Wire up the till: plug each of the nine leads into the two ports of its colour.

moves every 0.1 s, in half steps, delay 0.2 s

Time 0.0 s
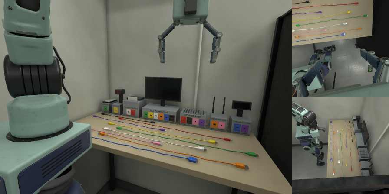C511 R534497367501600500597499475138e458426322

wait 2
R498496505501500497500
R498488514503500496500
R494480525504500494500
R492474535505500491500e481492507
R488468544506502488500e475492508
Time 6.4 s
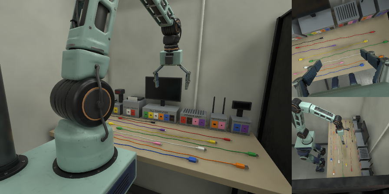C511 R535527434509598520592500462138e479435351

R500538500e499542498
R500538500e499542498
R500542500e500542500
R500542500e500540500
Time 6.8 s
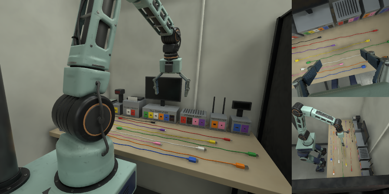C511 R535536434509598520592500462138e479444351

R500540500e500540500
R500536500e499540498
R500532500e499542498
R500520500e498532496
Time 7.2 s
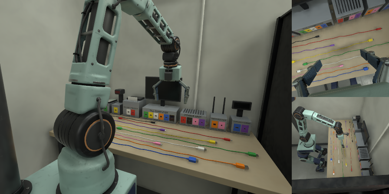C511 R535545434509598520592500462138e479453351

R500508500
hold
hold
hold
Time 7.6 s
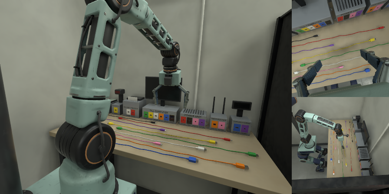C511 R535549434509598520592500462138e478459351

hold
R497506504502506499460
R495512509502514499460
R492520515504524498460
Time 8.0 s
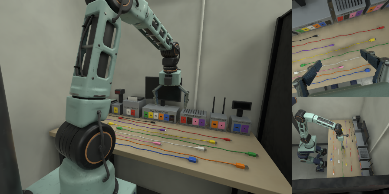C511 R535549434509598520592500461138e478459351

R490528520505536497460
R486532522508548494460
R486532522507552492460
R486528522507554492460
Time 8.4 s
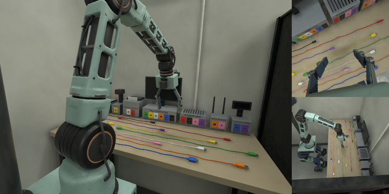C511 R533554438515597521581500442092e478459352

R489528523507556492460
R489526523507556492465
R488526521506556490500
R488524521504556489500
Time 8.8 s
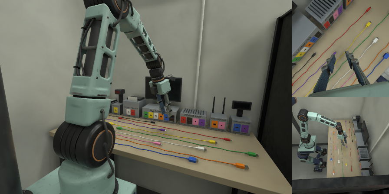C511 R530561443529594517551499414034e476460356

R489524523504554489500
R489528523502556490500
R489528523502556490500
R489530528501556488500
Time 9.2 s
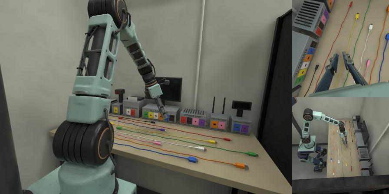C511 R527566447540591505513500401021e474463367

R491530527499552489500
R490530525498544492500
R491526522499536494500
R494520516499524494500
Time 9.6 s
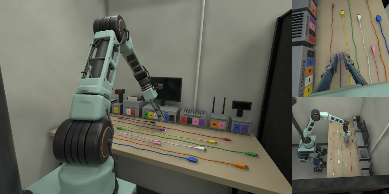C511 R525572452545589489477500403021e472471384

R496514511498514496500
R498506505500506500500
hold
R500500500
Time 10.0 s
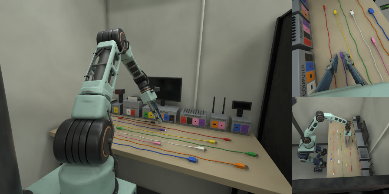C511 R524576456545587478458499409021e471479394

hold
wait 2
R502510499
R504522498
R507534497500502500500
